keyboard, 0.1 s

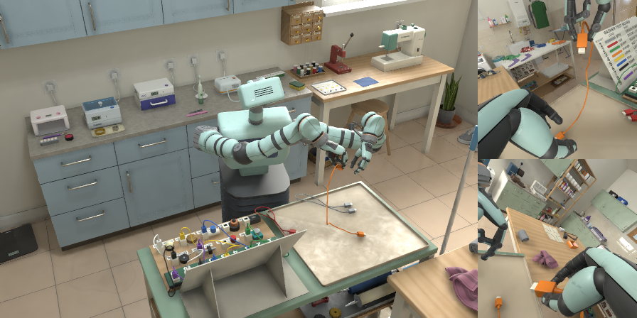R 349 988 1445, 19 98 -1, 87 -18 -46, 5, tips 13 28 104, 13 52 105, 6 38 53. L 435 1076 1551, -50 86 -8, -16 0 99, 16, tips 13 -19 105, 12 -59 105, 5 -36 62. Base. Camera 1320, -1 55 84, 100 2 0

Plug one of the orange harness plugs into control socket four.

R> d1 x5 L> d1
